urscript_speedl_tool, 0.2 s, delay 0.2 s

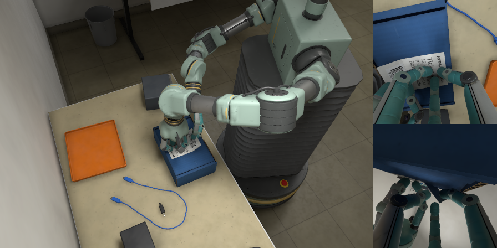R 27 881 585, -2 44 -90, 98 -18 -12, 20, tips 0 -17 146, 17 9 147, -15 9 147. L -34 893 553, -3 100 -1, -71 -3 -70, 11, tips 0 14 146, 12 -7 146, -11 -7 146. Base. Camera 978, 1 81 58, 100 -1 0

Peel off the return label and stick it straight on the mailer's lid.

speedl(in_tool([0.006, 0.018, -0.008, 0.00, 0.00, 0.00]), a=5) # right
rq_move(218) # right
set_thumb([0.000, 0.000, 0.000]) # right
set_index([-0.006, -0.001, -0.003]) # right
set_middle([0.000, 0.000, 0.000]) # right
speedl(in_tool([0.000, 0.000, 0.000, 0.00, 0.00, 0.00]), a=5) # left
rq_move(228) # left
set_thumb([0.000, 0.000, 0.000]) # left
set_index([0.000, 0.000, 0.000]) # left
set_middle([-0.007, 0.000, 0.000]) # left
set_base([0.000, 0.000, 0.00])
